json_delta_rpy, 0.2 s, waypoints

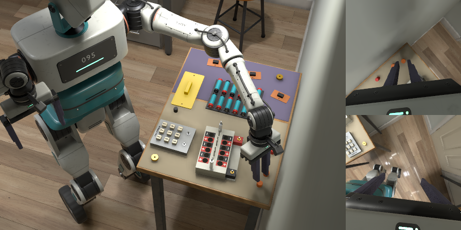R 259 -240 293, 0 0 -100, 0 -100 0, 128. L 677 292 67, 21 0 -98, 2 -100 1, 29. Base. Camera 1114 -363 1384, -49 35 -80, 59 80 -2

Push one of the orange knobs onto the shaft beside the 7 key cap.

{"right": {"position": {"x": 0.3, "y": -0.1, "z": -0.2}}, "left": {"position": {"x": 3.0, "y": 0.7, "z": -7.0}, "rotation": {"roll": 0.4, "pitch": -0.9, "yaw": 2.6}}}
